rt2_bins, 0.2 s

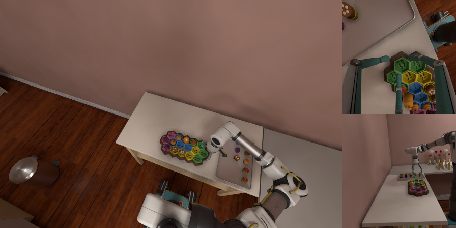R 428 -113 78, 0 0 -100, -50 87 0, 62, tips 0 -38 199, 32 19 200, -33 19 200. Base. Camera 61 17 1088, 48 18 -86, 35 -94 0

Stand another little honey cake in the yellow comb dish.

0 139 90 126 128 128 128 163 128 128 128 128 128 128 128 128 128 128 128 128
